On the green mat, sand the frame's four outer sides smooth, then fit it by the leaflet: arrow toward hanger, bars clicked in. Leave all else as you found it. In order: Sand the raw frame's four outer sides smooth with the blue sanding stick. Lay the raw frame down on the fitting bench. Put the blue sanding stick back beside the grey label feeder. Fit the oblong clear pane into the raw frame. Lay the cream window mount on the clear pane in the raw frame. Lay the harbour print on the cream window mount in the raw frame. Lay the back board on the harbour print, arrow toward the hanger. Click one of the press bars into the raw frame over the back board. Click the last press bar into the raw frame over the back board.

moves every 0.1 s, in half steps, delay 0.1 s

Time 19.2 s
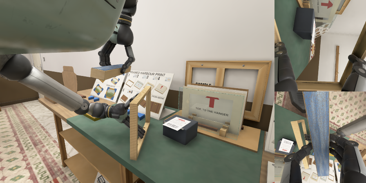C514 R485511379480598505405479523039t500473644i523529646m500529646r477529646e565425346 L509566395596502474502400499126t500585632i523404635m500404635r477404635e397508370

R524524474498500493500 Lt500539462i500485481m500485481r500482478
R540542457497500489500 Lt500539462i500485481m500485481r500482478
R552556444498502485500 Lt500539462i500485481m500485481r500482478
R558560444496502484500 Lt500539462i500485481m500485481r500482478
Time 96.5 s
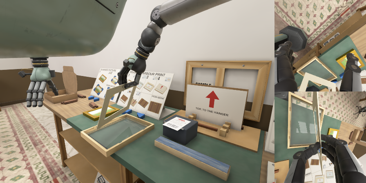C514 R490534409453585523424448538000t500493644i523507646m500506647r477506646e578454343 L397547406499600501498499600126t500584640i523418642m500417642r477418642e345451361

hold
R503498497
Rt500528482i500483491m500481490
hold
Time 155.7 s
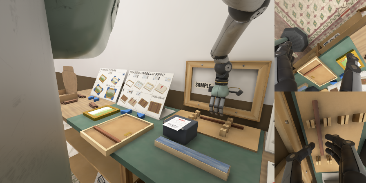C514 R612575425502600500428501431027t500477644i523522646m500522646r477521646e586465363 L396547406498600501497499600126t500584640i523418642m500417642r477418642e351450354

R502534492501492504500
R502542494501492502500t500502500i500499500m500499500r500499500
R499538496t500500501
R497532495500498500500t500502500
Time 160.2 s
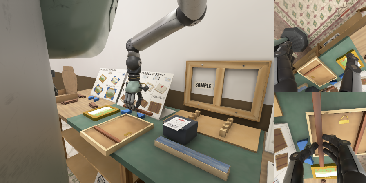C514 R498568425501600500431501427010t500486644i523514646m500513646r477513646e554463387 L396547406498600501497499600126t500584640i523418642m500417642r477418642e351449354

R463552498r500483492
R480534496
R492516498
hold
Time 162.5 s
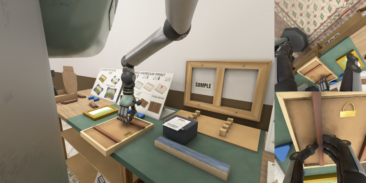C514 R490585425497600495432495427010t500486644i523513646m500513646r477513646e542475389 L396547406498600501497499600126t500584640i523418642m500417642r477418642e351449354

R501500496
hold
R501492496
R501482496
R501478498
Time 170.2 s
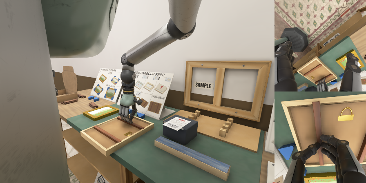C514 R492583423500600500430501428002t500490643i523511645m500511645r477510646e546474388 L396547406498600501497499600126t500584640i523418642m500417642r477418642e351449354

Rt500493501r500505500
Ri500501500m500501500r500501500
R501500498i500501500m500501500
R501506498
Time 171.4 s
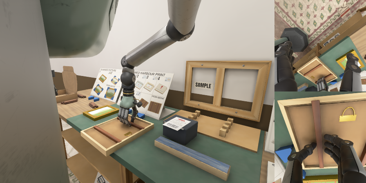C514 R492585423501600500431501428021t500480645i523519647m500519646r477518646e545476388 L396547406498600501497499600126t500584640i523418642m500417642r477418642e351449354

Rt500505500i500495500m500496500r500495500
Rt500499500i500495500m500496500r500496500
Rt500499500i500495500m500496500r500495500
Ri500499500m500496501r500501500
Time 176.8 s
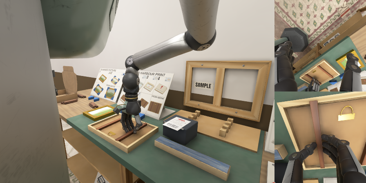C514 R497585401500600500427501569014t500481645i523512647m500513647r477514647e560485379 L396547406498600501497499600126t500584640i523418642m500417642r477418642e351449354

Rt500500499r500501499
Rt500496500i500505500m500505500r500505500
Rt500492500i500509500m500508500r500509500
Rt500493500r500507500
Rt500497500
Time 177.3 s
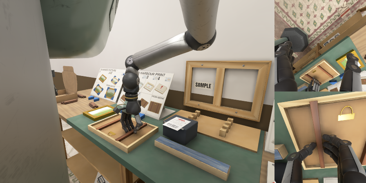C514 R497585401500600499428501569021t500478645i523517646m500517646r477518646e560485379 L396547406498600501497499600126t500584640i523418642m500417642r477418642e351449354

Rt500501500m500502500
hold
hold
R501498498
R501486498
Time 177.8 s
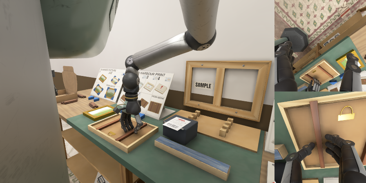C514 R497585401500600499428501569027t500476645i523521646m500521646r477522646e560485379 L396547406498600501497499600126t500584640i523418642m500417642r477418642e351449354

R501468498e500480508
R507448492t500499500i500502500m500502500r500501500e507454512
R516432480e518430511
R533426464t500496500i500504500m500504500r500504500e536428498
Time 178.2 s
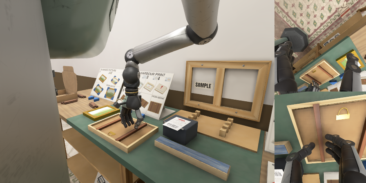C514 R498577400500600500428500569028t500476645i523522646m500522646r477522646e561480380 L396547406498600501497499600126t500584640i523418642m500417642r477418642e351449354

R552432444498500499500e553430482
R566438430t500496500i500503500m500503500r500503500e565446465
R569442427t500495500i500505500m500505500r500504500e568454453
R568448430i500503500m500503500e565454448
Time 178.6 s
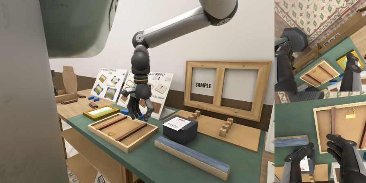C514 R510563388500600500428500569036t500472645i523526646m500526646r477526646e573465376 L396547406498600501497499600126t500584640i523418642m500417642r477418642e351449354

R557454440t500495500i500505500m500505500r500505500e554466449
R544464450t500497500i500503500m500503500r500503500
R531474465t500496500i500504500m500504500r500504500
R518484480
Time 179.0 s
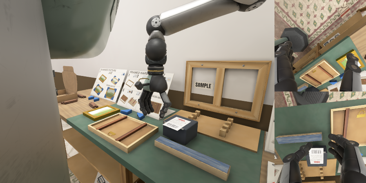C514 R521554376500600500428500569045t500468645i523531646m500531647r477531646e587458364 L396547405498600501497499600126t500584640i523418642m500417642r477418642e351450354

hold
hold
hold
hold
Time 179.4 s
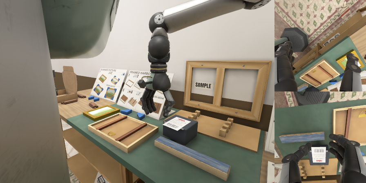C514 R523552375500600499428501569049t500466645i523533646m500533646r477533646e589457361 L396547406498600501497499600126t500584640i523418642m500417642r477418642e352450354

hold
hold
R499500496
hold
hold
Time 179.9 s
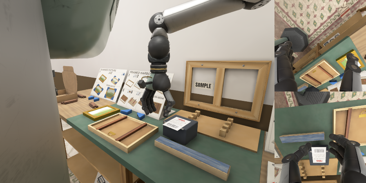C514 R523553374501600499428501569049t500466645i523533646m500533646r477533646e589457361 L396547406498600501497499600126t500584640i523418642m500417642r477418642e351450354

hold
hold
hold
hold
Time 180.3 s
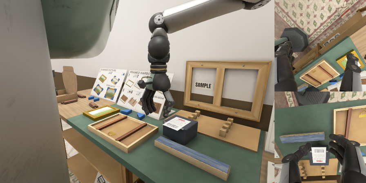C514 R523553374501600499428501569049t500466645i523533646m500533646r477533646e589457361 L396547406498600501497499600126t500584640i523418642m500417642r477418642e351450354

hold
hold
hold
hold
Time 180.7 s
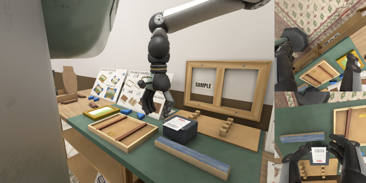C514 R523553374501600499428501569049t500466645i523533646m500533646r477533646e589457361 L396547406498600501497499600126t500584640i523418642m500417642r477418642e351450354

done
